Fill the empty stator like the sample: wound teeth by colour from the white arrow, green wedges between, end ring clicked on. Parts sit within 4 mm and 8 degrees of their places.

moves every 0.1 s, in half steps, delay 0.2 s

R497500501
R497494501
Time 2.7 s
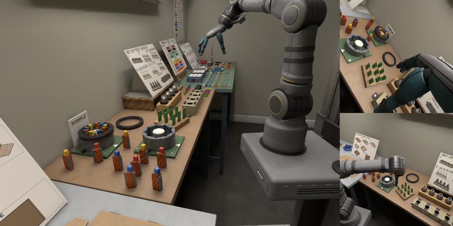C522 R543529485500600500400500500080t513490603i518589604m503590605e593498415

R497482501e500482500
R500462500e500464500
R500444500e500448500
R500436500e499444502
R497436501e499444502
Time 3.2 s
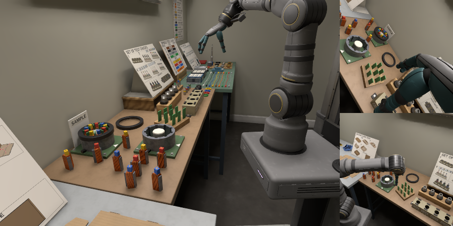C522 R543527485500600500400500500080t513490603i518589604m503590605e593496415

R497442501e499444502
R497446501e500444500
R497458501e501444498
R497474501e501460498
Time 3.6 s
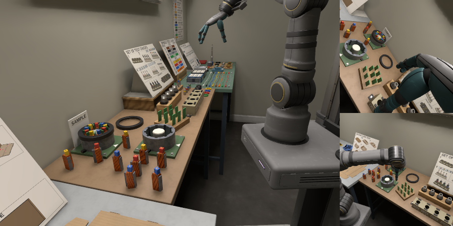C522 R543516485500600500400500500080t513490603i518589604m503590605e593487415

hold
hold
hold
hold
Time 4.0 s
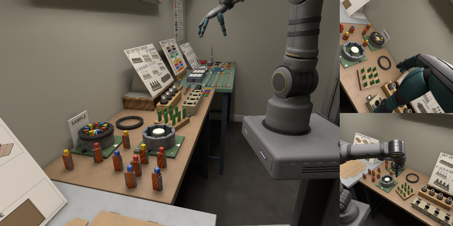C522 R543511485500600500400500500080t513490603i518589604m503590605e593479415

Ri499500500m500496500
Ri498500500m500476497
Ri496500500m501455480
Ri496500500m501455466
Rm501472462
Rm500490476
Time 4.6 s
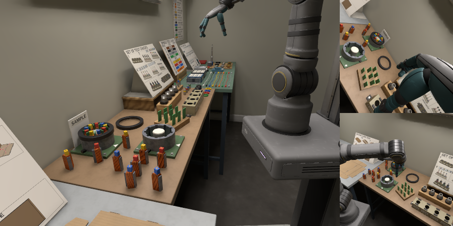C522 R543511485500600500400500500069t513490603i515589604m504554595e593480415

hold
Rm501499496
R498500499t500502501i500498501
R491508488500492500500t500507501i500492501
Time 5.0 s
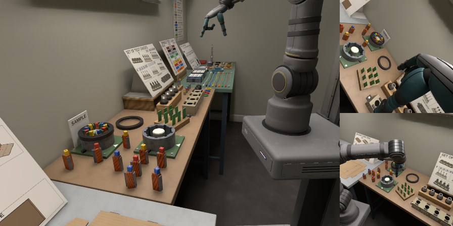C522 R543511485500600500400500500060t513490603i513588604m505537564e593480415

R482520475500482500500t500512501i500488501
R467538453500466500500t500512501i500488500
R453556435500452500500i500489500
R440570416500438500500t500506499i500490500
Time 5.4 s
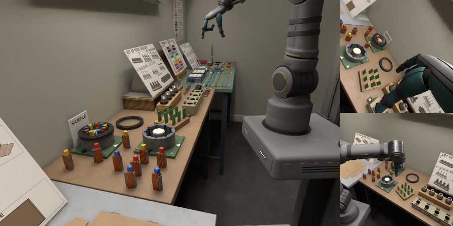C522 R542513482500600500400500495047t513497604i513577606m506536562e593480414

R431582404500430500500t500503498i500495500
R428588395498426499500t500507499i500496500
R427590392498424499500t500502500i500496500
R427590392500428500500t501518499i502479496m500500498
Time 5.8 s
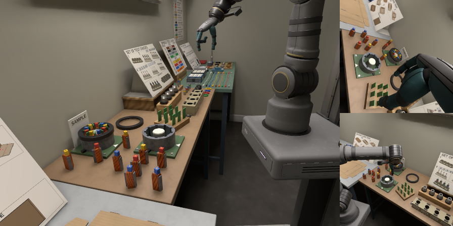C522 R530526466500600500410500456032t513507605i513567606m506536562e592480414

R426590394500436500500t500503500i499500500m499500500
R424590393500444500500t500502500i499505500
R425590391500454500500m500500501
R425590391500462500500
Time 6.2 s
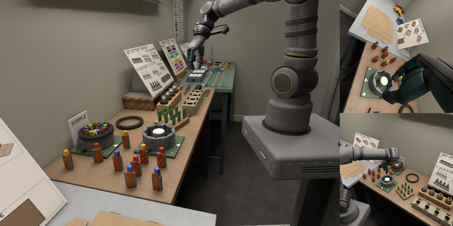C522 R520540451500600500431500428019t513516605i514558605m505536562e590480417

R427590392499470502500
R427590392499478502500
R426590394499484502500
R426590394500490500500
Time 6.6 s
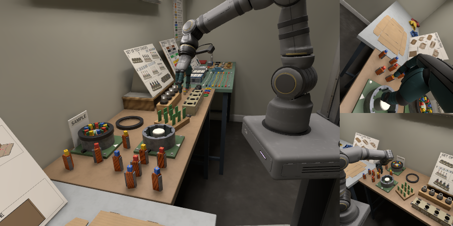C522 R507555432501600500449501414025t513513605i513566605m505536562e584481422

R426590394500492500500e426534540
R428586397
R432584402499496502500
R448576427
